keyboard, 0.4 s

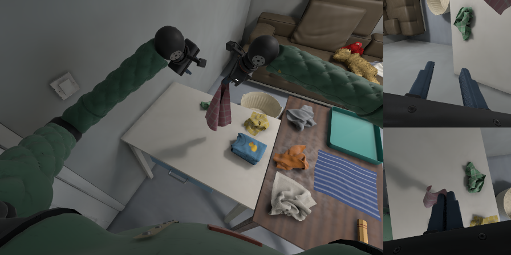R 144 450 573, -35 84 41, 44 -24 86, 2. L 3 401 599, 32 75 58, -61 63 -48, 40. Base. Head 6 53. Camera 1688, 0 81 59, 100 0 0

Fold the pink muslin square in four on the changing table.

R> z4
